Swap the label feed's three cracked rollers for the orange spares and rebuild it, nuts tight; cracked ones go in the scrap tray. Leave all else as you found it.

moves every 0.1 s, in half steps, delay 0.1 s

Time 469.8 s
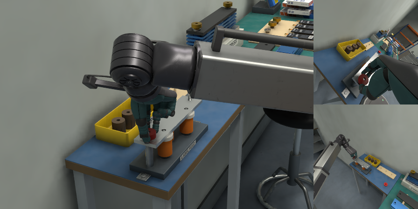C526 R491615456500600501528499596024t513527622i524566623m506566623r492529565l483530558e511570429

Rt501501500i500499500m500499500r500500499l500500499
Rt499500500i501500500m500500499
Ri500501500m500501500
Rt500499500r500499499
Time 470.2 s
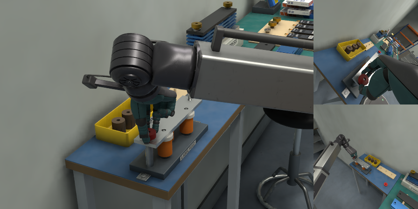C526 R491615456500600500528500596027t512525622i524567623m506567623r492529565l482531557e511570429

Ri500501500m500502500
R500496503t501496500i500503500m500504500
R500482503t501494500i500508500m500507500r500500503l500500502
R501470501t502493500i500509500m500508500r499501506l500501505
R503464506500498500500t502496500i500507499l500500505
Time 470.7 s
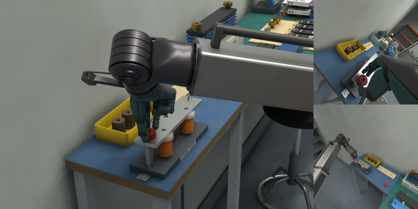C526 R491610456500600500528500596042t514519622i524575624m506575623r492529569l482531560e511567429

R505466512500494500500i500503499r499503506l500501509
R514474528499488499500r500502505l500501505
R524482545500482500500r500502504l500502505
R535496563499474501500r500500502l500501502
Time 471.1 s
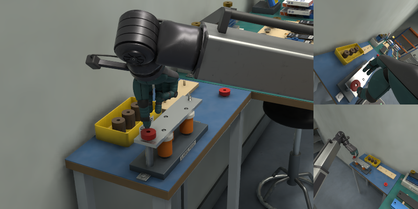C526 R495605463500600500517500599044t515518622i524577623m506577623r492532575l482532567e516562434

R542508575500468500500r500500502l500501502
R546512582500466500500l500500502
R546514582500466500500r500500502
R548514583500466500500
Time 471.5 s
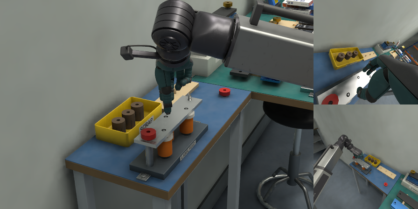C526 R503608478500600499494501600044t515518622i524577623m506577623r492531577l482532569e532565449

R548512583501464501500l500500502
R546512582501464501500
R546514582500466500500
R548514583500466500500
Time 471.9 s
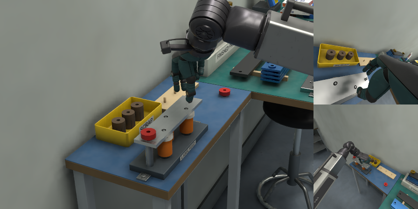C526 R514611496500600499467501594044t515518622i524577623m506577623r492531578l482532570e549568466

R548512583501466501500
R546512582501466501500
R546514582500466500500
R548514583500464500500
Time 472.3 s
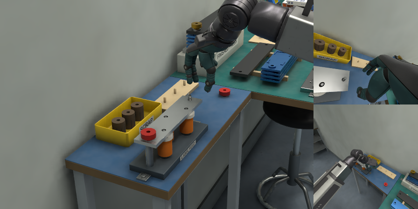C526 R524614514500600499443501582044t515518622i524577623m506577623r492531578l482532570e564571483

R548514583501464501500
R548514583501466501500
R548514581501466499500
R545516578501468499500
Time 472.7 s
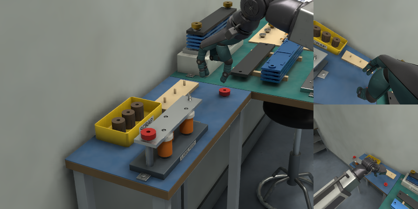C526 R534617532500600500423500563044t515518622i524577623m506577623r492531578l482532570e577573503

R538522570500472500500
R528536550500478500500
R517548531500486500500
R508544515
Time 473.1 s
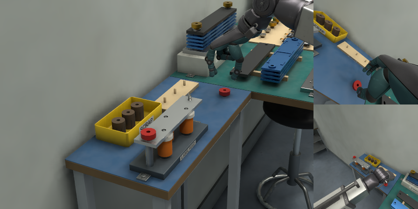C526 R541625544500600499413500549044t515518622i524577623m506577623r492531578l482532570e583580516

R503534506
R501522501
R501510501
R500504500
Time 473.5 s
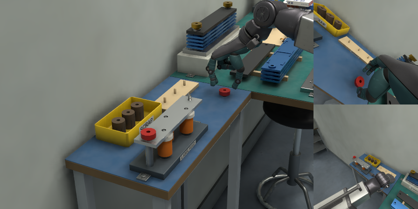C526 R541630544500600500413500549044t515518622i524577623m506577623r492531578l482532570e584584516

hold
hold
R500502503
R501512501
R503520500
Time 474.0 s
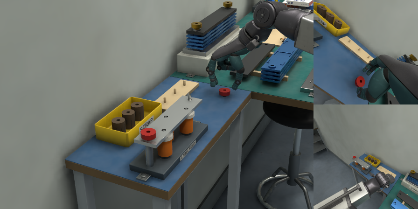C526 R541630544500600500413500549044t515518622i524577623m506577623r492531578l482532570e584585516

R503520500
R501516501
R500510500
hold
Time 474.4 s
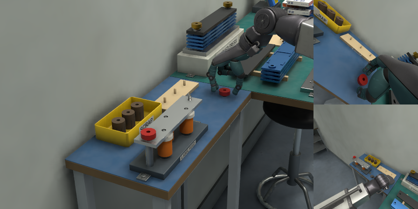C526 R541634544500600500413500549044t515518622i524577623m506577623r492531578l482532570e584588516

R500502503
R500502503
hold
hold
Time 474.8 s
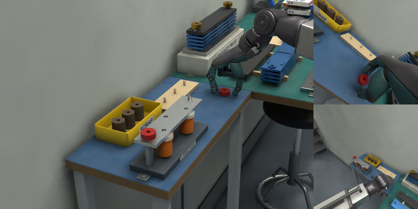C526 R541635544500600500413500549044t515518622i524577623m506577623r492531578l482532570e584588516

Rt500502500i500498500m500498500
Rt500505500i500495500m500495500
Rt500509500i500491500m500491500
Rt500505500i500495500m500495500
Rt500504500i500495500m500495500
Rt500504500i500496500m500497500
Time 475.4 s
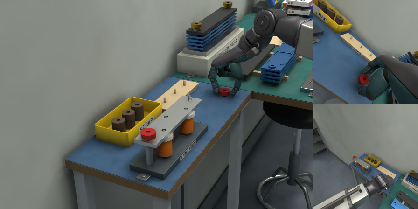C526 R541635544500600500413500549030t515525622i524570623m506569623r492531578l482532570e584588516

Rt500503499i499498500m500498499r500500499l501500500
Rt501514495i499493498m500493497r500499497l501500498
Rt502522492i498489497m500489496r500499496l502499496
R499488499t502520493r500499496
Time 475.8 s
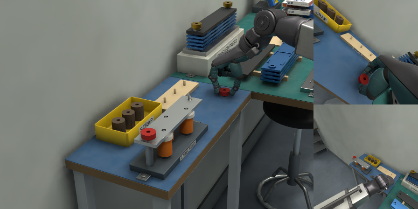C526 R541635544500600500413500549024t515528621i524567623m506567622r492531577l482532569e584588516

R495474494t503522492i498487497m500488496r500499496l502499496
R485462474t503523491r500499496l501499496
R472454453r500499496l501499496
R460452434t502522492i499488497r500499496l501500496
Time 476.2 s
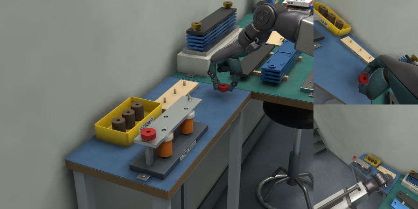C526 R539628540500600500413500549023t515528621i523567623m506566622r492530573l483530564e581582511

R453452424i499487497r500499496l501500497
R452454419t502523491r500499496l501500497
R452456419t502520493i498489498m499490496r500499496l500500498
R454456418500498500500t502518494i498490498r500499496
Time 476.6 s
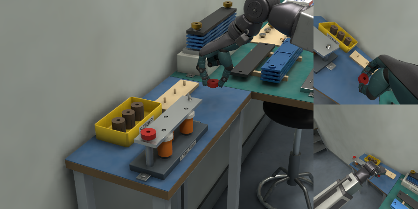C526 R529618522500600500413500549023t515528621i524566623m507566622r492528568l484530559e573573496

R452458419t502516495i498491498m499492497r500500496l500501499
R455466422t502513496i499493498m500493497l500501499
R457472428t501512496m500494498
R468488446t501511496m500495498r500501498
